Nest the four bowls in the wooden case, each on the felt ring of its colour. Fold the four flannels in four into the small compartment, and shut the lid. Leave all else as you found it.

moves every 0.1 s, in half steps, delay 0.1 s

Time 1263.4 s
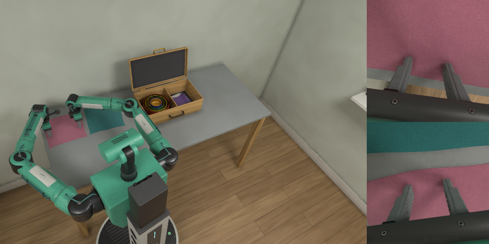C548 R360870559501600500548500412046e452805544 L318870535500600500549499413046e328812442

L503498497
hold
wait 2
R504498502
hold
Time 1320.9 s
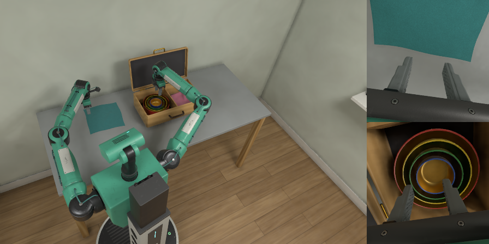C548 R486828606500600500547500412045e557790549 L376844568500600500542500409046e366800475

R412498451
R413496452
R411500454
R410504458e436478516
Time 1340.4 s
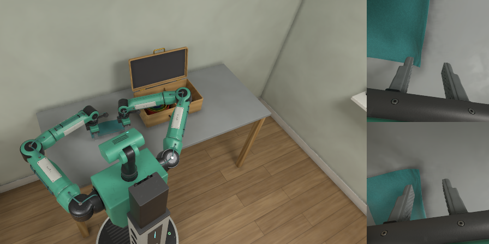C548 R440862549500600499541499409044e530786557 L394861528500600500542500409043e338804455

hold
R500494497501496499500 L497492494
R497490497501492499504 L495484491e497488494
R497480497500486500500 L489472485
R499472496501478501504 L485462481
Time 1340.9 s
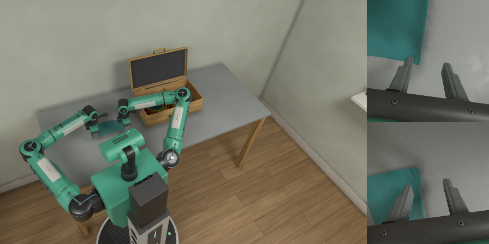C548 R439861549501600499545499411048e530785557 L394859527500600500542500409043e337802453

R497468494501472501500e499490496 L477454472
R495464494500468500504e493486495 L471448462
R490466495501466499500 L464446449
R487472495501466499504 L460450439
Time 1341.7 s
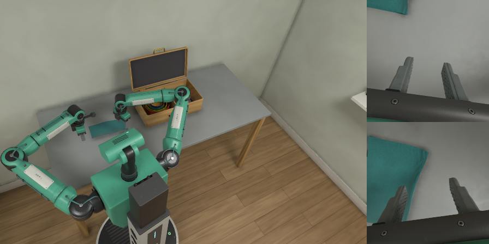C548 R435850548501600500582499442064e526782556 L379840506500600501542500409043e324794429

R476490495501466499500 L459470426
R479490495501466499504 L459468429
R478490496500466500500 L462470432
R478490496500466500503 L465474438
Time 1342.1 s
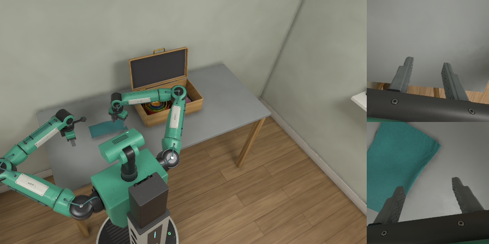C548 R430848547501600500594499466072e521783557 L370833491500600501542500409043e319793413

R479490495500466500500 L471478448
R478488496501466501504e476496500 L479482459
R478490496501466501500e475496499 L486488472
R478490496500466500504e473500500 L492492483e498496483
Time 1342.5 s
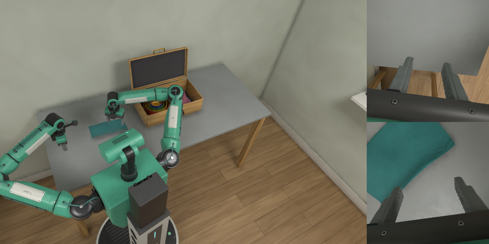C548 R424846547501600500600499491079e516782557 L364829481500600500542500409043e317794403

R478490496500466500500 L498494491
R479490495500466500504
R479490495500466500500
R479490498500466500500
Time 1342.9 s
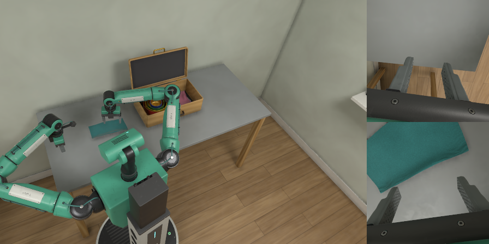C548 R419844546501600500598499518087e510783558 L363829479500600500542500409043e317793401

R480490496500470500500
R485492495501476501503
R490494498501484501500
R494496500500490500500
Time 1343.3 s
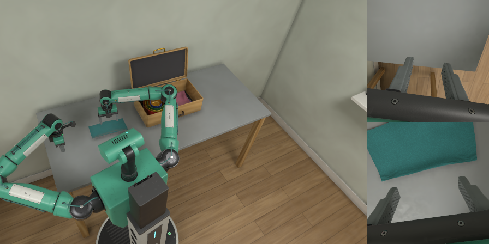C548 R415842546501600500593499537090e507783558 L363829479500600500542500409043e317793402

R499498499500494500500
R500498497
hold
hold
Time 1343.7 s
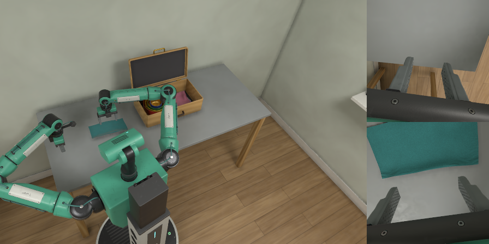C548 R414842546501600500591499541090e506783558 L363829479500600500542500409043e317793402

hold
hold
R503498500 L503500500
hold
L503498500
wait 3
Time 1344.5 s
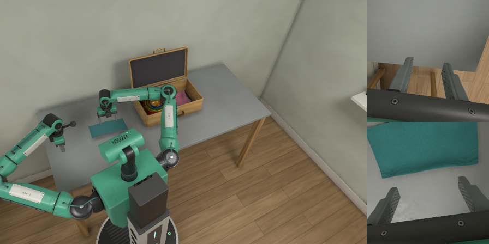C548 R414842546501600500591499541090e506783558 L364829479500600500542500409043e317793402

R503504500
R501510501
R501518501e496504501
R500526503500500500497
R500536506
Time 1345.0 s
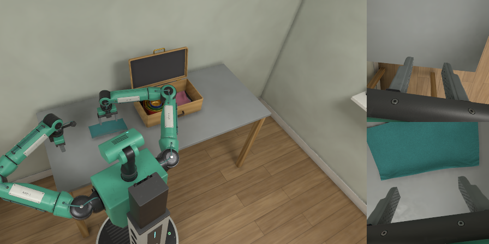C548 R414845546501600500591499541090e506785558 L364829479500600500542500409043e317793402

R498548507
R497556508
R498560510500498500500
R500558508e490524507
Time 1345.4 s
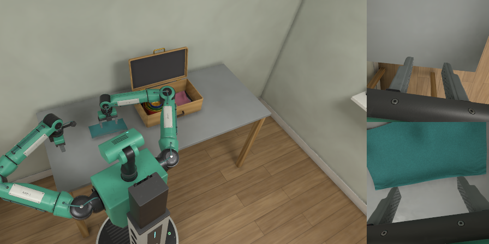C548 R414856548501600500591499542087e505791560 L364829479500600500542500409043e317793402

R500552506500500500497
R498540504
R500532503
R500520500
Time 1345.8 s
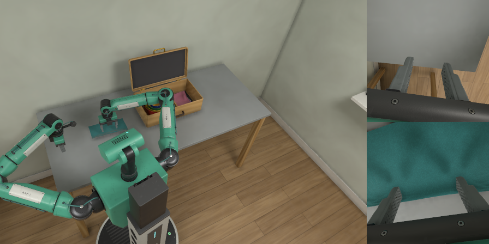C548 R413867550501600500591499542084e503795561 L364829479500600500542500409043e317793402

R500510500
R501504499
hold
hold
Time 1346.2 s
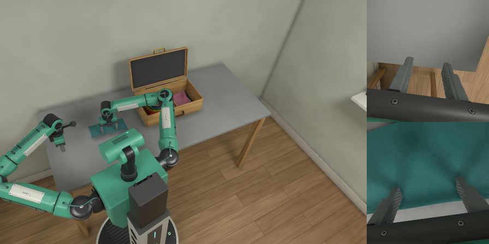C548 R413870550501600500591499542084e503795561 L364829479500600500542500409043e317793402

hold
R501500499
R501502499
R501504499
R501504499
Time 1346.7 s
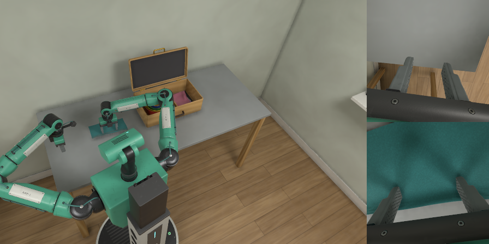C548 R413871550501600500591499542084e503796561 L364829479500600500542500409043e317793402

R501504499
R500504500
R500506500
hold
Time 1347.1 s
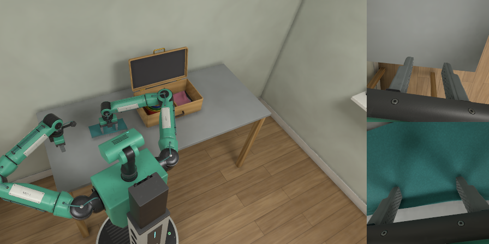C548 R413871550501600500591499542084e503796562 L364829479500600500542500409043e317793402

R503504500
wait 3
R501504499500500500493
hold
hold
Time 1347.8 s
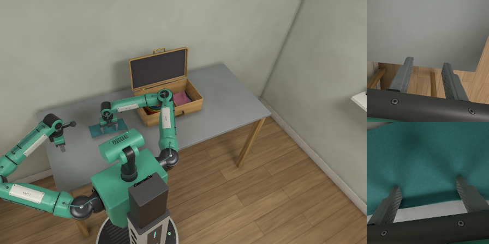C548 R413871550501600500591499542077e503796562 L364829479500600500542500409043e317793402

hold
R503504500500500500494
hold
hold
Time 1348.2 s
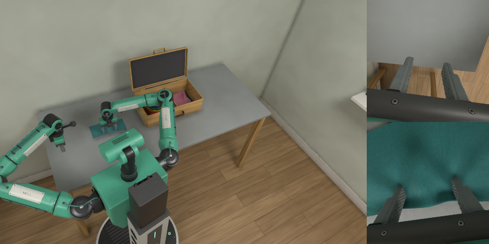C548 R413871550501600500591499542071e503796562 L364829479500600500542500409043e317793402

hold
R501504499500500500494
hold
hold
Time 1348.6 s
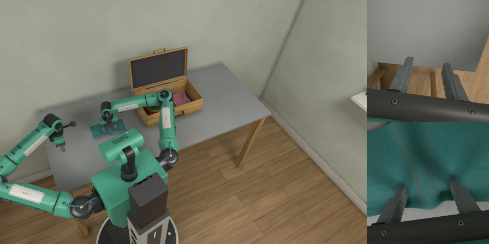C548 R413871550501600500591499542066e503796562 L364829479500600500542500409043e317793402

hold
R501504499500500500493
hold
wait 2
R503504500500500500494
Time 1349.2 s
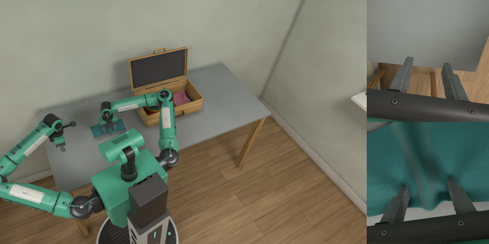C548 R413871550501600500591499542059e503796562 L364829479500600500542500409043e317793402

hold
hold
hold
R501504499500500500494
hold
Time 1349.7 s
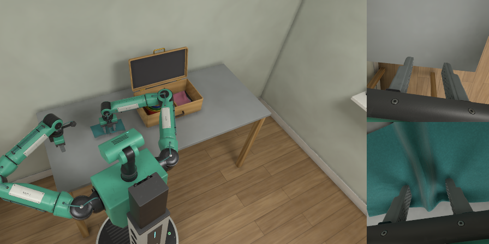C548 R413871550501600500591499542048e503796562 L364829479500600500542500409043e317793402

hold
hold
R501504499500500500494
hold
hold
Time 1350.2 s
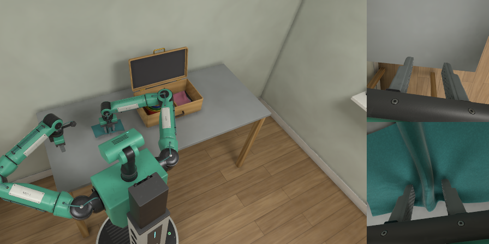C548 R413871550501600500591499542042e503796562 L364829479500600500542500409043e317793402

hold
R503504500500500500493
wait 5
R501494499
R501490501
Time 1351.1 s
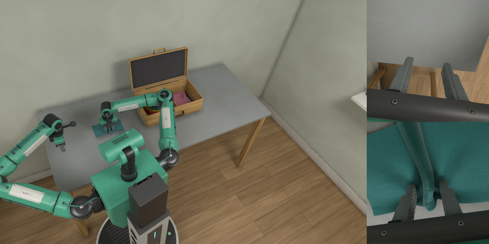C548 R413871550501600500591499542035e503796562 L364829479500600500542500409043e317793402

R498488504
R498486507
R495490513
R492496518
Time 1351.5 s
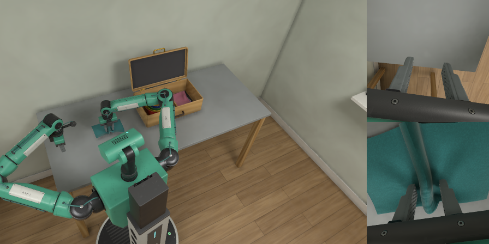C548 R413869551501600500591499542035e503796561 L364829479500600500542500409043e317793402

R491500519
R491504519
R494506517
R497508511
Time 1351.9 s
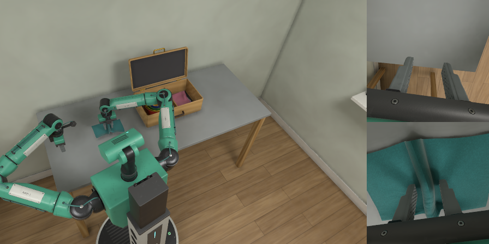C548 R410869556501600500591499542035e501797562 L364829479500600500542500409043e317793402

hold
hold
R501498499501500501495
hold
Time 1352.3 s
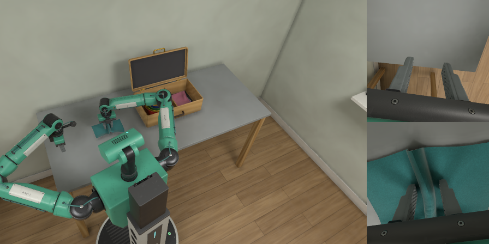C548 R410870557501600500591499542034e501797562 L364829479500600500542500409043e317793402

hold
R501500499
R501500499500500500492
hold
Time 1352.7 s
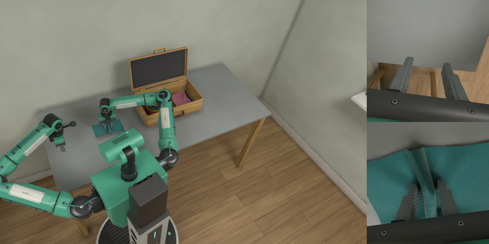C548 R410871557501600500591499542022e501797562 L364829479500600500542500409043e317793402

R501498499
hold
R501498499500500500492
hold
R501498499500500500494
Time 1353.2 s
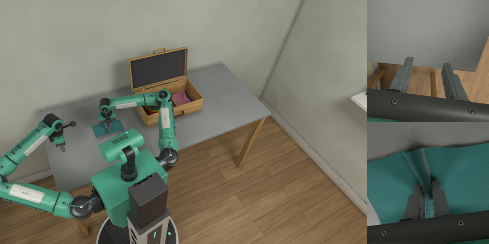C548 R410871557501600500591499542015e501797562 L364829479500600500542500409043e317793402

hold
hold
hold
R501498499500500500494
hold
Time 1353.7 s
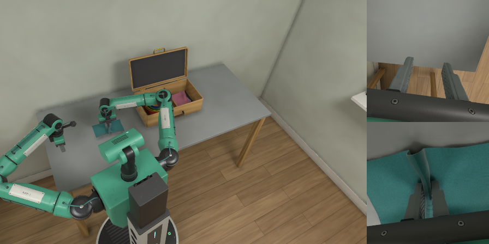C548 R410870557501600500591499542011e501797562 L364829479500600500542500409043e317793402

R501498499500500500495
R501498499500500500495
R501500499500500500495
hold
hold
R501498499
R501498499501500499516
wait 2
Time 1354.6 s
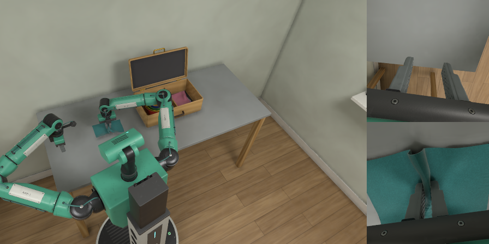C548 R410871557502600501591498542022e501797562 L364829479500600500542500409043e317793402

hold
R501496501
R497494506
R494496508
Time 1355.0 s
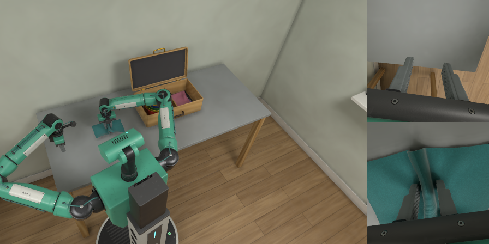C548 R410870558502600501591498542027e500797562 L364829479500600500542500409043e317793402

R495500507
R497502506499500501496
R500502503
hold
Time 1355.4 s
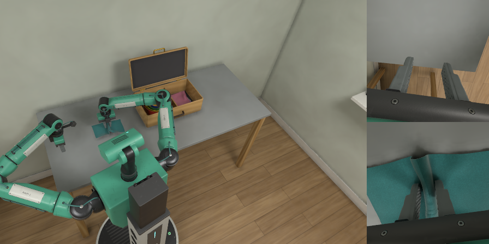C548 R409871559501600500591499542023e500798562 L364829479500600500542500409043e317793402

hold
R501498499501500499490
R501498499501500499490
hold
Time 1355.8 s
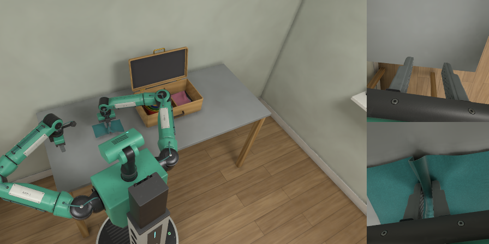C548 R409871559502600500591498542014e499798562 L364829479500600500542500409043e317793402

R501500499501500501493
R501498499500500503493
R501500499500500500495
R501500499500500500495
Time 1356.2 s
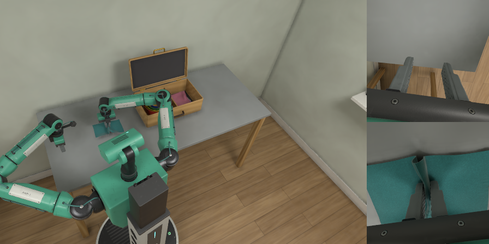C548 R409871559501600501591499542010e500798562 L364829479500600500542500409043e317793402

R501500499500500500495
hold
hold
hold
